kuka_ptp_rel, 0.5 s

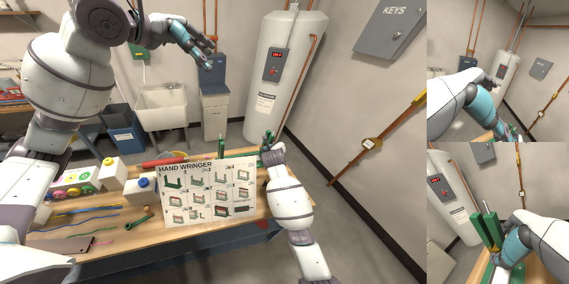R joints 26 13 -16 104 -18 -67 100, 777 -203 118, 66 33 -68, 44 -90 0, 20, tips 23 31 153, 24 87 155, 9 56 79. L joints 69 47 -23 128 65 -75 83, 615 108 621, 19 -78 -59, -98 -13 -15, 119, tips 21 14 152, 30 -130 154, 6 -130 154. Torso joints 544. Base. Camera 142 13 727, 71 12 -69, 16 -99 0

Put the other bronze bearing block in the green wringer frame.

R: PTP_REL {A1 -0.46, A2 1.26, A3 0.26, A4 3.39, A5 1.40, A6 -2.66, A7 -0.70}
R: GRIP(23.6)
R: SET_thumb({thumb_x -1.1, thumb_y -0.7, thumb_z 0.0})
R: SET_index({index_x -0.8, index_y -1.5, index_z 0.0})
R: SET_middle({middle_x 0.0, middle_y -0.9, middle_z 11.3})
L: PTP_REL {A1 -0.15, A2 -0.01, A3 -0.06, A4 0.05, A5 -0.08, A6 0.03, A7 0.04}
